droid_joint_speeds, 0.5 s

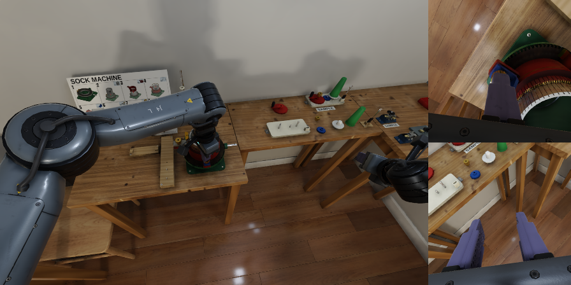R joints 103 72 -105 112 -59 -38 -38, 583 -443 228, 69 -28 -67, -37 -93 0, 45. L joints 103 7 -117 65 -72 22 98, 592 77 144, 0 0 -100, 77 64 0, 0. Torso joints 600. Base. Camera 234 8 715, 60 7 -80, 11 -99 0

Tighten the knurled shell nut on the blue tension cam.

[0.00, 0.00, 0.00, 0.00, 0.00, 0.00, 0.00, 0.52, -0.05, 0.00, 0.05, -0.03, -0.03, -0.05, 1.45, 1.00, -0.001, 0.000, 0.000, 0.000]
